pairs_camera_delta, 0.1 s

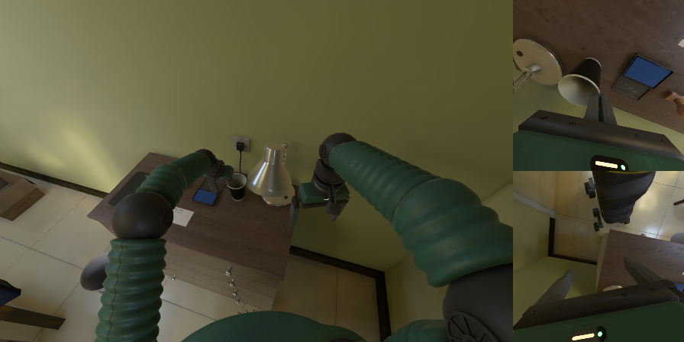R 165 138 598, 0 68 73, -99 10 -9, 110. L -130 37 897, 14 28 95, -99 -5 16, 5. Base. Head -7 47. Camera 1656, 0 -68 -73

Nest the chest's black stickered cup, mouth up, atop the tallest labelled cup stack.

R: position x=+0 y=+0 z=+0 rotation rx=+0.1 ry=+0.0 rz=+0.0 | L: position x=-2 y=-21 z=-28 rotation rx=-0.1 ry=-1.0 rz=-1.1 grip=-5
